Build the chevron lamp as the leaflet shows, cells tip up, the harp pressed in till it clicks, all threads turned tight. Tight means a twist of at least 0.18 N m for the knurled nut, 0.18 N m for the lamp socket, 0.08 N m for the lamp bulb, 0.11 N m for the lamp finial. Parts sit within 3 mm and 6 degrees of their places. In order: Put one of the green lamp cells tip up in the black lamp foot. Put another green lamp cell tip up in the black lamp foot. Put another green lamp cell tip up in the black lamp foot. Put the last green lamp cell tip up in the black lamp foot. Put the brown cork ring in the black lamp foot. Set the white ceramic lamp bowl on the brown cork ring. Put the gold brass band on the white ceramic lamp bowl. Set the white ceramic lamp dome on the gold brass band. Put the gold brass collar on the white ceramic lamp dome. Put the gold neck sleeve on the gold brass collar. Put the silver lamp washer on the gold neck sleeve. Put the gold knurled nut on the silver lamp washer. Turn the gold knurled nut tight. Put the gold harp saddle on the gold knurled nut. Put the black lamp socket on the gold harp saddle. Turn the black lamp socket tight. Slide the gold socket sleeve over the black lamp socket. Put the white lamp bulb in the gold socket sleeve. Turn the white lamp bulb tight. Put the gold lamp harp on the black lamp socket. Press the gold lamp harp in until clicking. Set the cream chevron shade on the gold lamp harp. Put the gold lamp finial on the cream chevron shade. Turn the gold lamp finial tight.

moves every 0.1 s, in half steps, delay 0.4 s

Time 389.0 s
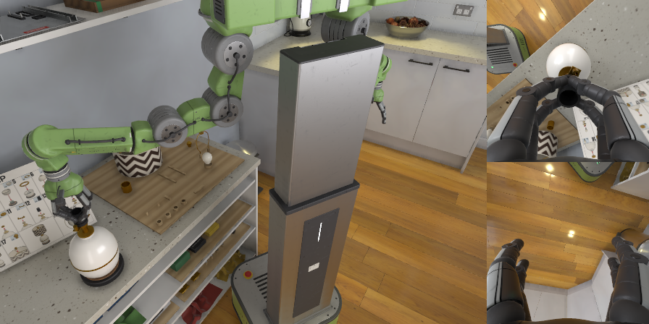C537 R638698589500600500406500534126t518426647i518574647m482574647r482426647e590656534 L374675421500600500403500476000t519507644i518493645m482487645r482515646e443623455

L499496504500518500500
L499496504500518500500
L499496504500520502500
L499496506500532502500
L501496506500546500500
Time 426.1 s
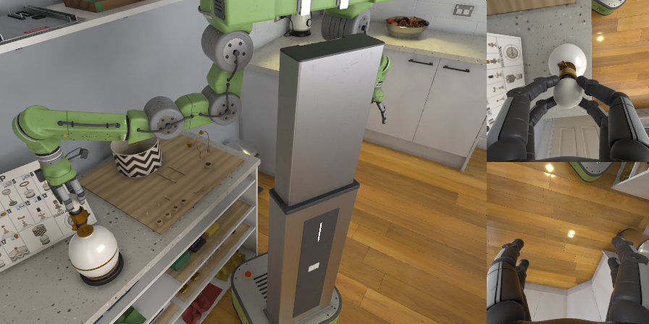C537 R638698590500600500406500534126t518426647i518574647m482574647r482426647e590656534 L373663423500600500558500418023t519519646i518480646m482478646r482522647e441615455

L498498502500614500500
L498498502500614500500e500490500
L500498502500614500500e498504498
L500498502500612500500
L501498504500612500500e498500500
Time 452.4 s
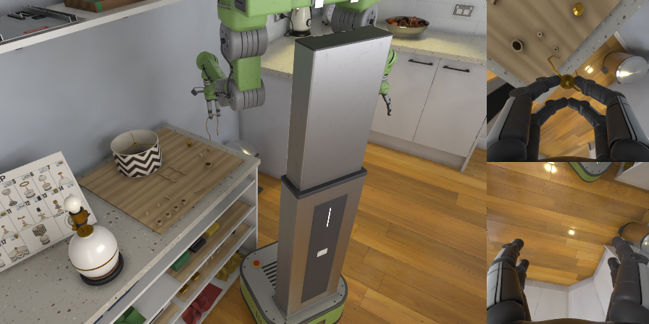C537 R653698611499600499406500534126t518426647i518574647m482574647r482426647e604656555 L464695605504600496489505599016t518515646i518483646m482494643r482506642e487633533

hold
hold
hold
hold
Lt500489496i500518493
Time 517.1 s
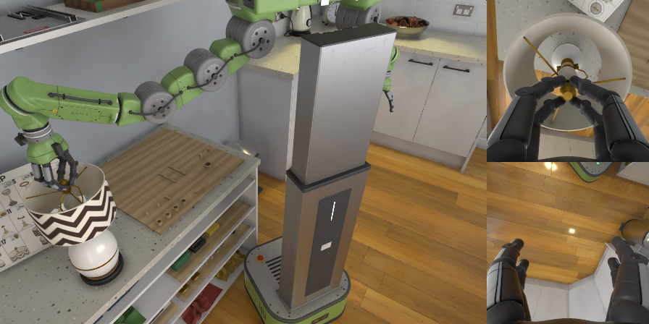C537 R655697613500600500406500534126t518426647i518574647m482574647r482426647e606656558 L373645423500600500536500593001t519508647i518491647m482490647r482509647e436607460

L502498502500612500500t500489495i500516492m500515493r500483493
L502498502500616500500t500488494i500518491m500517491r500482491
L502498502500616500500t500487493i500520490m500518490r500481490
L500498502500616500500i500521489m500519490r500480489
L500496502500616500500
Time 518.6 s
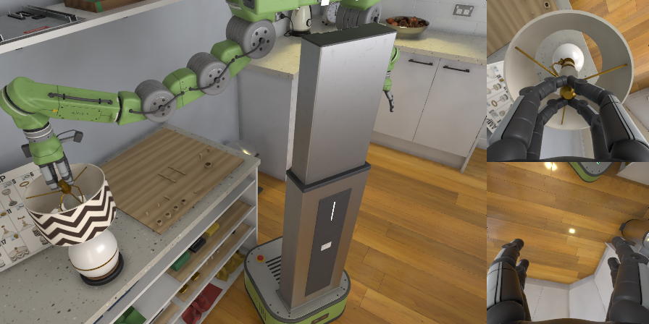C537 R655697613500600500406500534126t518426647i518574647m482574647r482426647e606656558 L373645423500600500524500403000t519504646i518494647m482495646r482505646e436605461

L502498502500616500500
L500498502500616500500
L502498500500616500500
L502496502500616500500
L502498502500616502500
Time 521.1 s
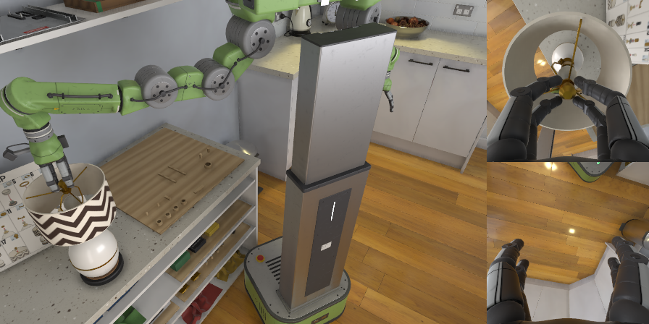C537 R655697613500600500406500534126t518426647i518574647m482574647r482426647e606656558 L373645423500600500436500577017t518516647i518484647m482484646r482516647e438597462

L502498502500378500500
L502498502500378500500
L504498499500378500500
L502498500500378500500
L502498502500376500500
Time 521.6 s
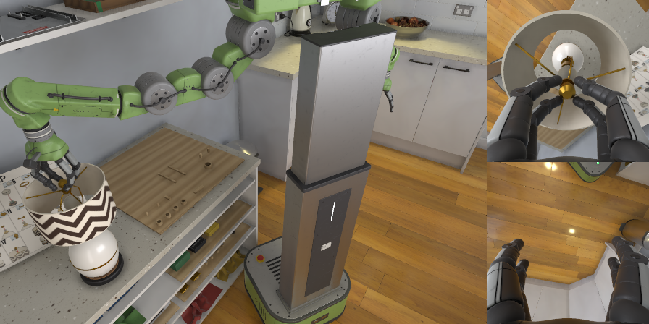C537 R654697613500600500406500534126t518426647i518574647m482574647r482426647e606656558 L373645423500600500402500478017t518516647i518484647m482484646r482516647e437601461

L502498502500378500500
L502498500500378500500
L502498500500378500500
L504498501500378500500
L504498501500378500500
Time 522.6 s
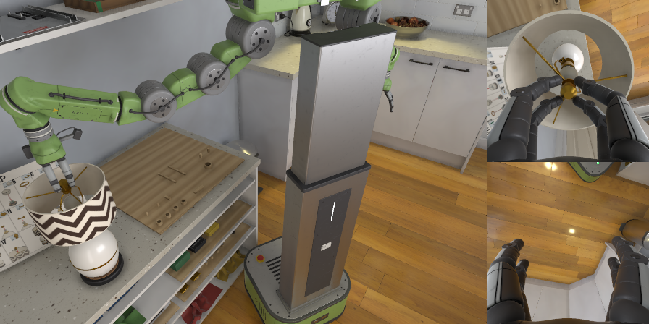C537 R654697613500600500406500534126t518426647i518574647m482574647r482426647e606656558 L373646423500600500577500436017t518516647i518484647m482484646r482516647e436606461

L504500501500378500500
L502498500500378502500
L502496500500382502500t500497500i500503500m500502500r500496500
L504498499500410500500t500494500i500505500m500505500r500494500
L504498501500444500500i500505500r500494500
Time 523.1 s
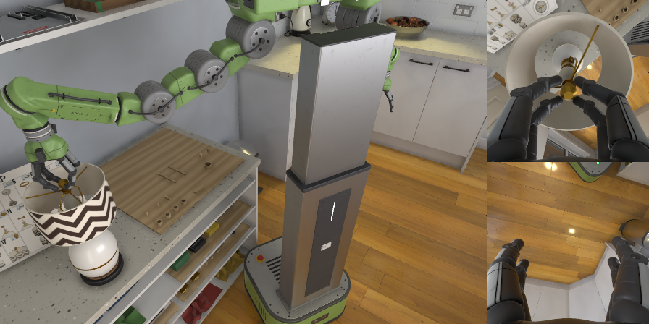C537 R654697613500600500406500534126t518426647i518574647m482574647r482426647e606656558 L373646423500600500592500540017t518516647i518484647m482484646r482516647e436606461

L502498500500474500500t500494500i500505500m500505500r500494500
Lt500495500i500505500m500505500r500494500
Lt500495500i500505500m500505500r500494500
Lt500496500i500505500m500501500r500495499
L502498502500508500500t500496498i500505498m500506498r500492497
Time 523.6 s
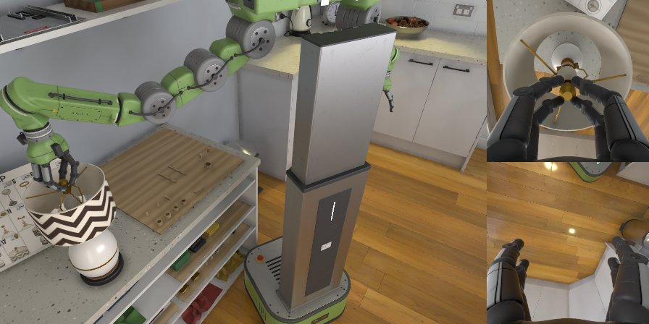C537 R654697613500600500406500534126t518426647i518574647m482574647r482426647e606656558 L373645423500600500536500593007t518511647i518488647m482488646r482511647e436607460

L502498502500548500500t500490496i500513494m500514494r500485493
L502498500498590500500t500489494i500516492m500517492r500483491
L502498500500612500500t500489495r500483492
L502498502500616500500t500488494i500517491m500517491r500482490
L502498502500616500500t500487493i500519490m500519490r500480489
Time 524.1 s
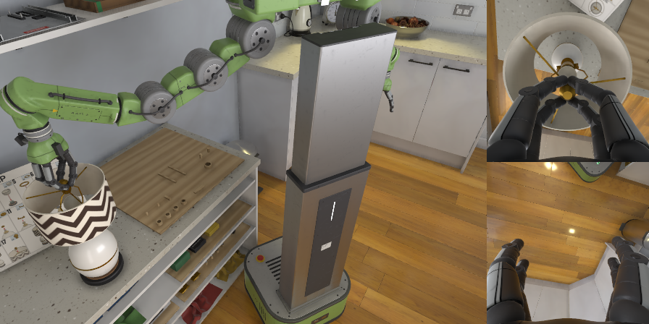C537 R655697613500600500406500534126t518426647i518574647m482574647r482426647e606656558 L373645423500600500540500592000t518506647i518493647m482492647r482506647e436606460

L502498502500616500500i500520490r500479489
L502498502500616500500
L502498502500616500500t500487493
L502498502500616500500
L500498502500618500500
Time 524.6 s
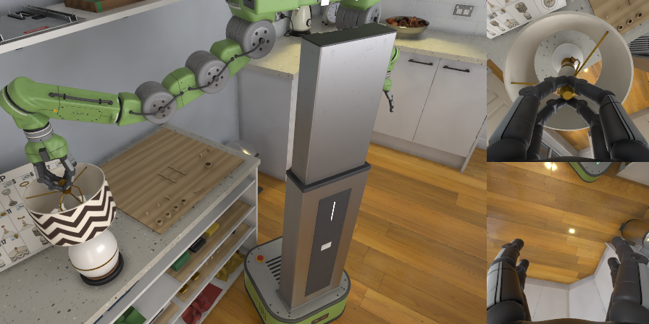C537 R655697613500600500406500534126t518426647i518574647m482574647r482426647e606656558 L373646423500600500599500515000t519504646i518494646m482494646r482505647e436606461

L502498502500618500500e500498500
L502498502500616500500m500519490
L502496502500616500500
L502496502500616500500
Re500498500 L502498502500616500500e500498500
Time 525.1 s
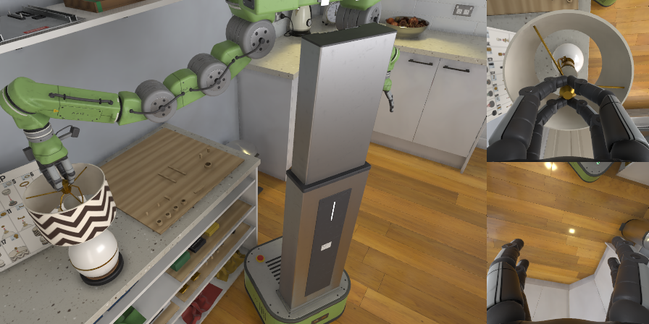C537 R655697613500600500406500534126t518426647i518574647m482574647r482426647e606656558 L373646423500600500561500421000t519504646i518494646m482494646r482504647e436605461

L502496502500616500500
L502496502500616500500
L502498502500618500500
L502496502498618502500
L502496502500616502500
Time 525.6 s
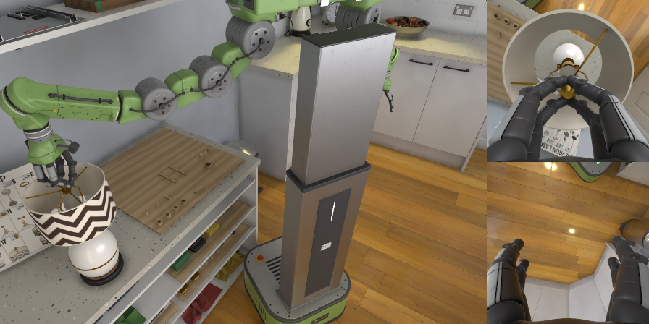C537 R655697613500600500406500534126t518426647i518574647m482574647r482426647e606656558 L373646423500600500462500407000t519504646i518494646m482494646r482504647e436604461

L502496502500616500500
L502498502500616500500
L502498502500616500500
L502498502500616500500
L502498502500616502500
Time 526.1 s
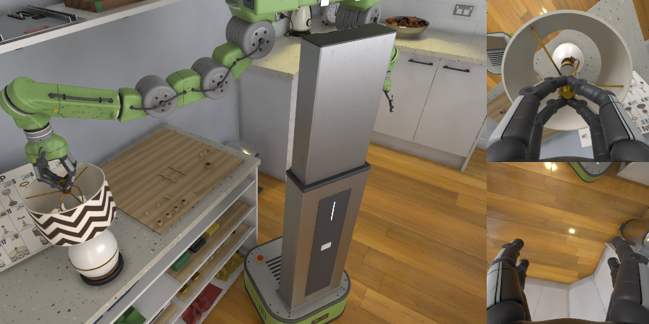C537 R655697613500600500406500534126t518426647i518574647m482574647r482426647e606656558 L373646423500600500401500488000t519504646i518493646m482494646r482504647e437601461

L502498502500612502500r500480489
L502498500500586500500t499493496i500513493m500512494r500487493
L502498500500554500500t499504499i500501497m500500498r500501497
L502498500500526500500t500511501i500492500m500491501r500510500
Lt500511501i500491501m500490501r500510500
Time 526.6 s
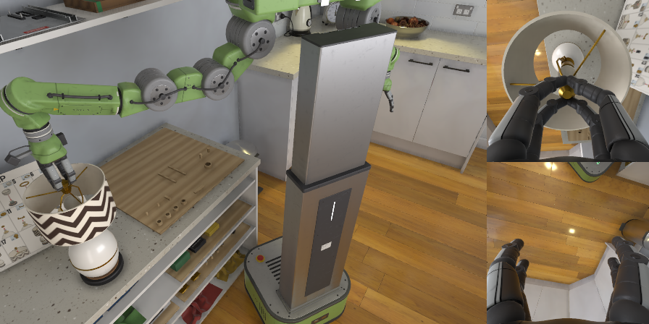C537 R654697613500600500406500534126t518426647i518574647m482574647r482426647e606656558 L373646423500600500440500580000t519504646i518493647m482494646r482505647e438596462

Lt500508501i500491501m500491501
Li500496500
L502498502500496500500i500499500m500498500
L502498502500482500500
L502498502500462500500
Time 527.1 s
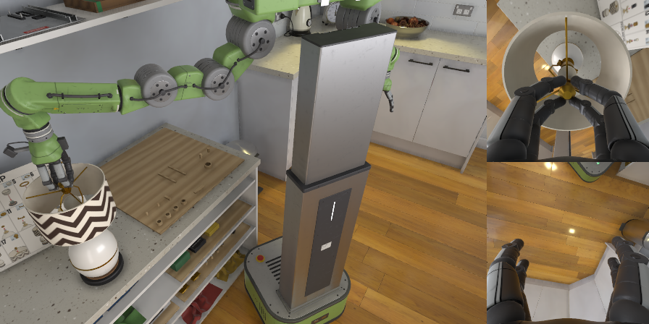C537 R655697613500600500406500534126t518426647i518574647m482574647r482426647e606656558 L373646423500600500472500596012t519515647i518486646m482486646r482513646e438595462

L504498499500430502500
L504498499500404500500
L504498499500392500500
L502498502500388500500
L502498502500388500500
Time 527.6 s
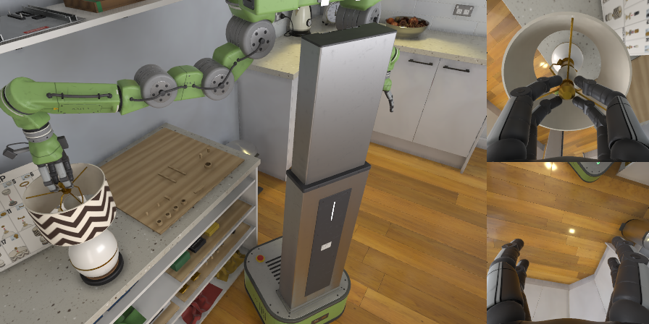C537 R655697613500600500406500534126t518426647i518574647m482574647r482426647e606656558 L373645423500600500453500588016t518516647i518484646m482484646r482516646e438596462

L502498502500388500500
L502498500500388500500
L502498500500388500500
L502496500500388500500
L502498502500388500500
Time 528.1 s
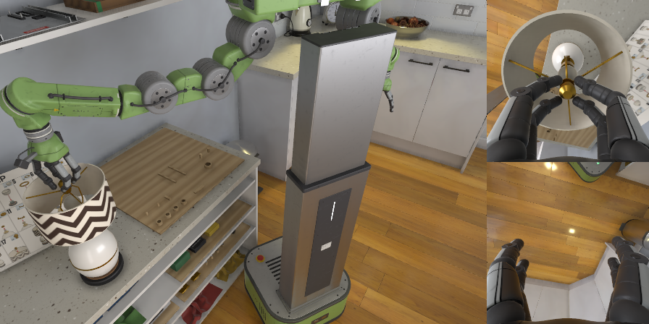C537 R654697613500600500406500534126t518426647i518574647m482574647r482426647e606656558 L373645423500600500400500510016t518516647i518484646m482484646r482516646e437601461

L502498502500388500500
L502498500500388500500
L502498500500388500500
L502498500500388500500
L504498501500388500500
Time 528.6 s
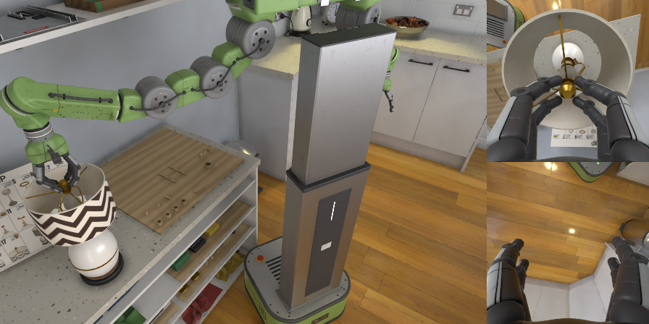C537 R654697613500600500406500534126t518426647i518574647m482574647r482426647e606656558 L373645423500600500440500420016t518516647i518484646m482484646r482516646e437604461

L504498501500386500500
L502498502500388500500
L502498500500392500500t500497500i500503500m500502500r500498500
L502498500500418500500t500495500i500505500m500505500r500495500
L502498500500448502500t500495500
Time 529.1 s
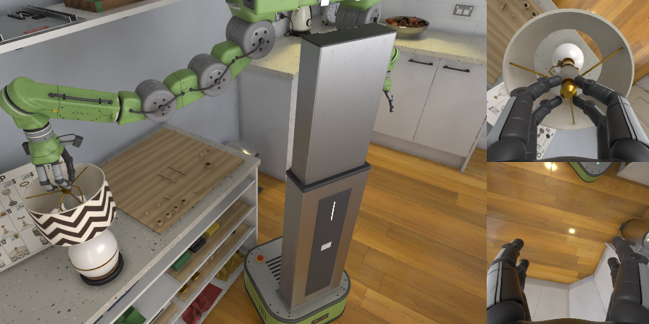C537 R654697613500600500406500534126t518426647i518574647m482574647r482426647e606656558 L373645423500600499537499407016t518516647i518484646m482484646r482516646e436606461

L502498502500474502500t500495500i500505500m500505500r500495500
Lt500495500i500505500m500505500r500495500
Lt500495500i500505500m500505500r500495500
Lt500495500i500505500m500505500r500495500
L502498500500508500500t500498500i500502500m500503500r500497500
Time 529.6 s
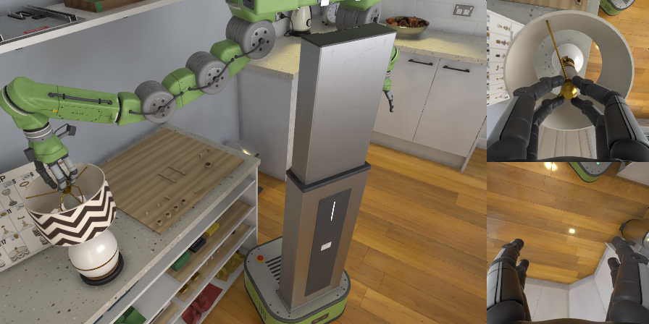C537 R654697613500600500406500534126t518426647i518574647m482574647r482426647e606656558 L373646423500600500589500455007t518511647i518488647m482488646r482512647e436607461

L502498500500548500500t500493497i500509496m500508496r500491496
L502498502500592500500t500488494i500517492m500516492r500483492
L502500502500614500500t500485492i500522488m500520489r500478488
L502498500500616500500i500521489r500479489
L504498499500618500500m500518491
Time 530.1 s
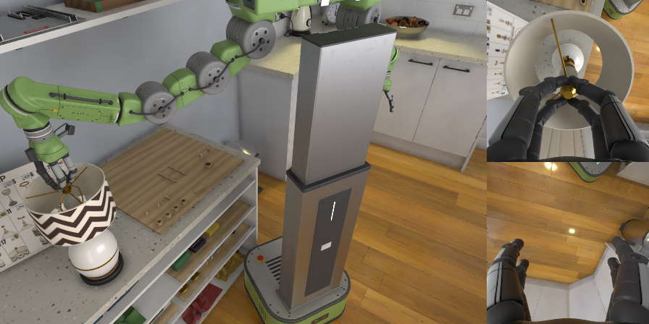C537 R655697613500600500406500534126t518426647i518574647m482574647r482426647e606656558 L373645423500600500588500452000t519507647i518493647m482493647r482508647e436606461

L504498499500618500500
L502498500500618500500
L502498500500618500500
L502498500498618500500e502496502
L502498502500618500500
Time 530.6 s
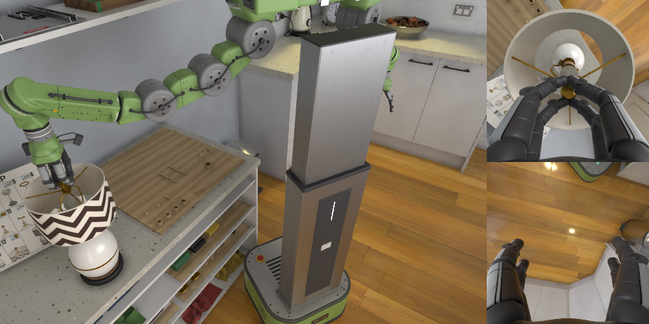C537 R655697613500600500406500534126t518426647i518574647m482574647r482426647e606656558 L373646423500600500505500400000t519504646i518494647m482496645r482506647e436604461

L502498502500618500500
L502498500500618502500
L502498500500618502500
L502498502500618500500
L502498502500618500500e502488502
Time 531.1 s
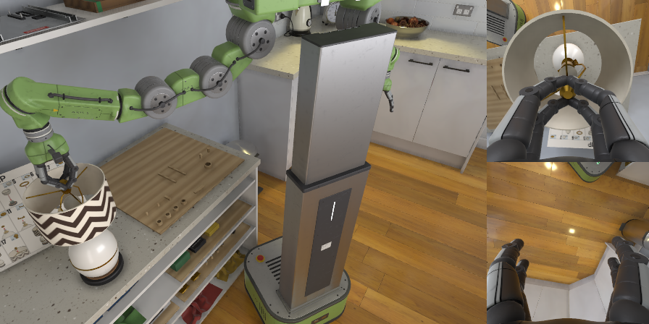C537 R655697613500600500406500534126t518426647i518574647m482574647r482426647e606656558 L373646423500600500415500448000t519504646i518494647m482496646r482506647e437602461

L502498500500618500500
L502498500500618500500
L500498502500612502500m500517491
L502498502500584502500t499493496i500514493m500511494r500487493
L502498500500554500500t499504499i500501498m500498499r500500498
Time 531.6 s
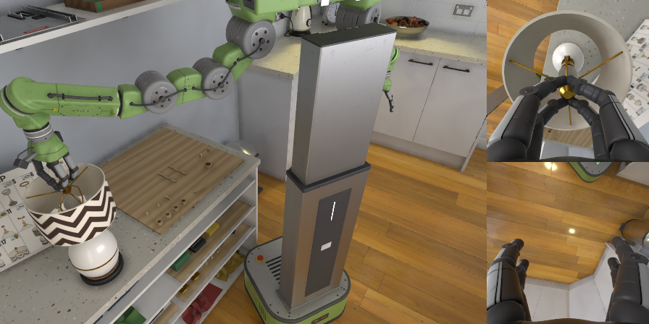C537 R655697613500600500406500534126t518426647i518574647m482574647r482426647e606656558 L373646423500600500413500550000t519504646i518494647m482496646r482506647e437598462

L502498500500526500500t499511501i500492500m500489501r500509500
L502498500500510500500t500510501i500491500m500489501r500509500
Lt500508501i500491501m500489502
Lt500503500i500495500m500495500
L502498502500492500500t500502500i500497500m500497500r500502500
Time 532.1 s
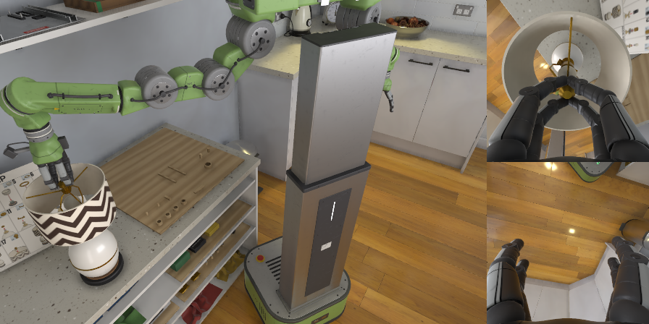C537 R655697613500600500406500534126t518426647i518574647m482574647r482426647e606656558 L373646423500600500471500596000t519507646i518493646m482494645r482508646e438595462

L502494502500458500500t500507500i500493500m500494500r500507500
L502490502500422500500t500508500i500493500m500493500r500508500
L502492500500404500500i500494500
L502496500500400500500t500502500
L504498499498398500500
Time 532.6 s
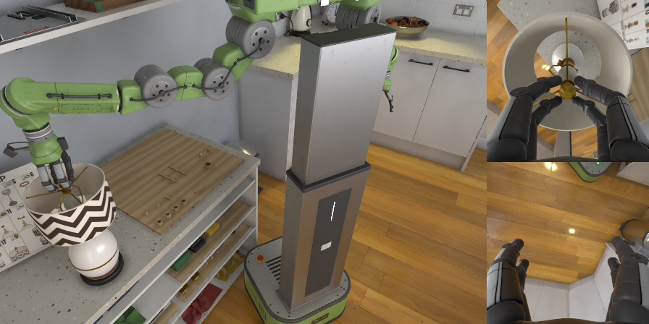C537 R654697613500600500406500534126t518426647i518574647m482574647r482426647e606656558 L373645423500600500468500595018t518517647i518483646m482483646r482516646e438595462

L504498501498398500500
L502498502500400500500
L502498502500400500500
L502498500500400500500
L502498502500400500500
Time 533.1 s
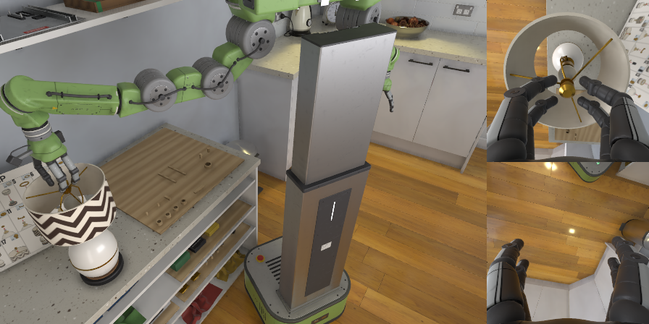C537 R654697613500600500406500534126t518426647i518574647m482574647r482426647e606656558 L373645423500600500407500536032t518524647i518476647m482476646r482524646e437599462

L502496500500400500500
L502498500500406500500
L502498500500438500500
hold
hold
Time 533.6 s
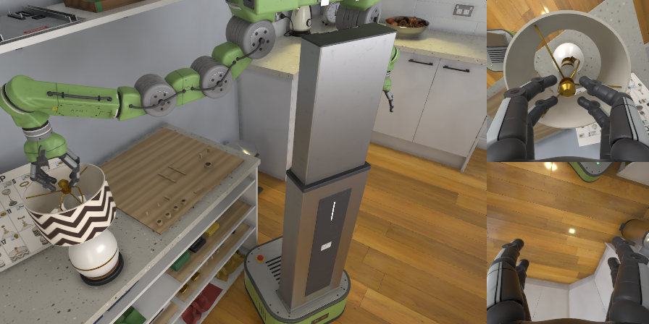C537 R654697613500600500406500534126t518426647i518574647m482574647r482426647e606656558 L373644423500600500415500448032t518524647i518476647m482476646r482524646e436602461

L504498501
hold
hold
Lm500499500
Lt500507502i500493502m500493502r500507502
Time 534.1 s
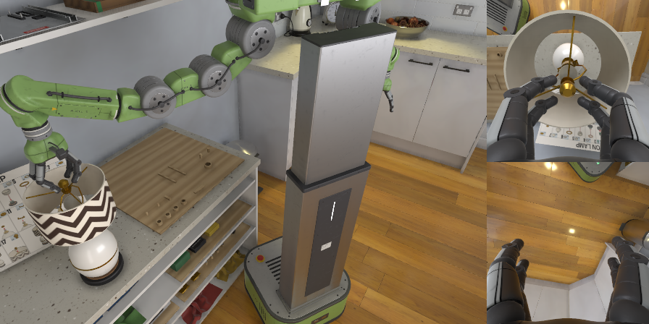C537 R654697613500600500406500534126t518426647i518574647m482574647r482426647e606656558 L373644423500600500439500421032t518524647i518476647m482476646r482524646e436603461

Lt500524504i500477504m500477504r500523504
Lt500540502i500461502m500461502r500539502
Lt500537498i500459498m500459498r500541498
Lt500524497i500471496m500471496r500529496
Lt500514497
Lt500507498
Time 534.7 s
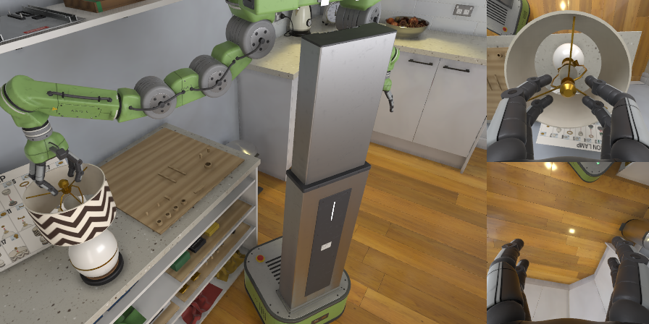C537 R654697613500600500406500534126t518426647i518574647m482574647r482426647e606656558 L373644423500600500438500421077t518548651i518455651m482455651r482545651e436603461

Li500499499
Lt500496500i500503500m500502500r500497500
L497498505t500490500i500508500m500508500r500492500
L492498510t500487500i500511500m500511500r500489500
L488500510t500490499i500510499m500510499r500490499
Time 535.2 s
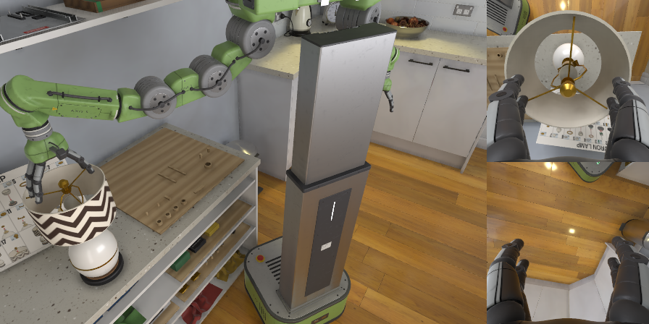C537 R654697613500600500406500534126t518426647i518574647m482574647r482426647e606656558 L373644423500600500438500421126t518575647i518426647m482426647r482574647e436603461

L488502510t500493499i500510499m500510499r500490499
L492502510t500495500i500511500m500511500r500489500
L495502507t500495500i500512500m500512500r500488500
L499504504t500494500i500512500m500512500r500488500
L502506502t500493500i500512495m500512495r500488495
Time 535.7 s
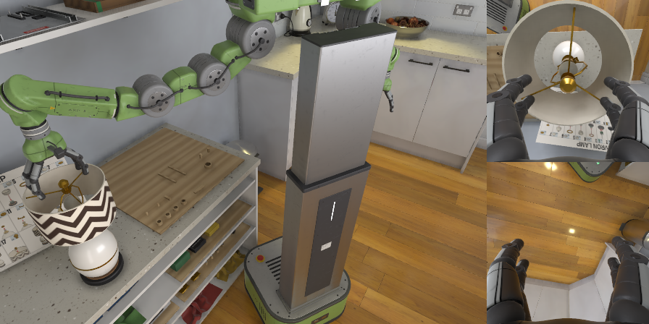C537 R654697613500600500406500534126t518426647i518574647m482574647r482426647e606656558 L370645425500600500438500421103t518560646i518441647m482440647r482559647e435601462

L502508500t500492500i500512490m500512490r500488490
L502508500t500492500i500513485m500513485r500487485
L502506500t500491496i500511489m500511489r500489489
Lt500491492i500510494m500511494r500490494
L502500500t500491489i500503498m500503498r500497498
